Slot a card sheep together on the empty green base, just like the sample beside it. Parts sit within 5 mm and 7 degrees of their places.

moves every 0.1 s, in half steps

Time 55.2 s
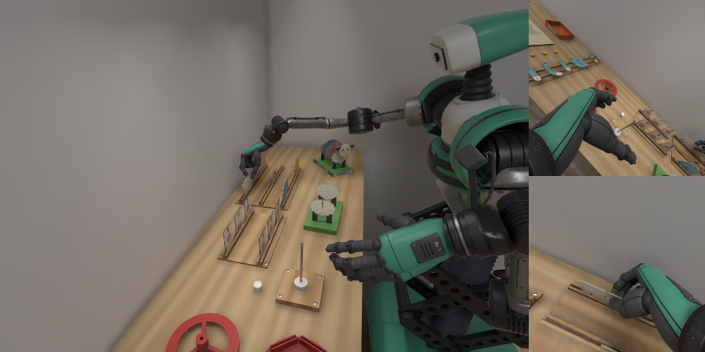C527 R482627498494593463404504527000t515540624i522554622m505555620r490540566l479539560e591587531 L537580350462546580584481551096t515512623i521394624m504394625r487393622l472396602e617626346

R502478500t501506498
R504454496
R519428484
R539420471
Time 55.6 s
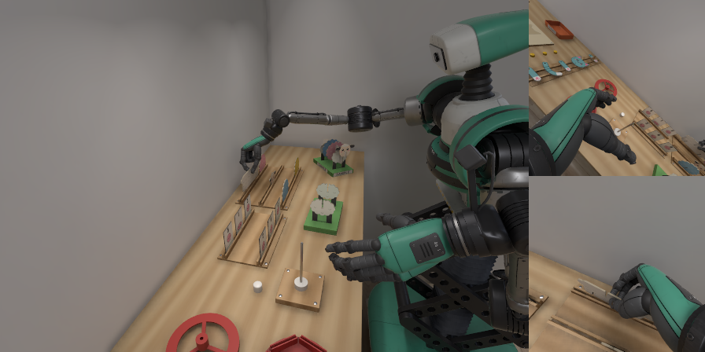C527 R483619496494593463404504527000t516540624i522554623m504553620r490540566l479539560e591585533 L537580350462546580584481551096t515512623i521394624m504394625r487393622l472396602e617626346

R558430455e519482534
R571444444
R580458437500500500500
R582464433
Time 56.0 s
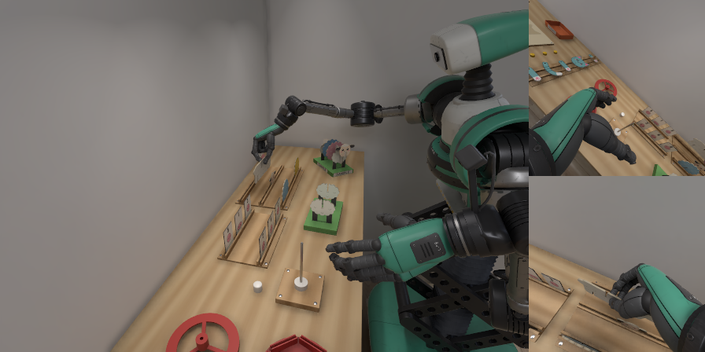C527 R497606486493593463404503528000t516540624i522554623m504553620r490540566l479539560e595583539 L537580350462546580584481551096t515512623i521394624m504394625r487393622l472396602e617626346

R584468431
R584468431
R584470431e505492506
R584470433500500500500e500490502
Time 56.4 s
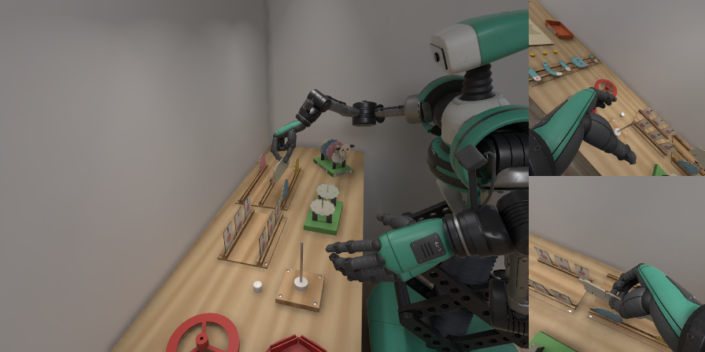C527 R514600472492593463404503528000t516540624i522554623m504553620r490540566l479539560e597583542 L537580350462546580584481551096t515512623i521394624m504394625r487393622l472396602e617626346

R586470433e494492495
R586472431e485494489
R584472431e479492482
R582480431e476494476
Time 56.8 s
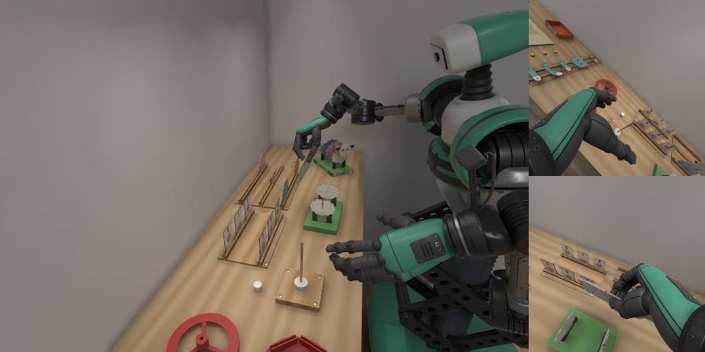C527 R529594460491593463404502528000t516540624i522554623m504553620r490540566l479539560e595581540 L537580350462546580584481551096t515512623i521394624m504394625r487393622l472396602e617626346

R571498440e482500476
R558524453
R534540473500500500500
R513542489
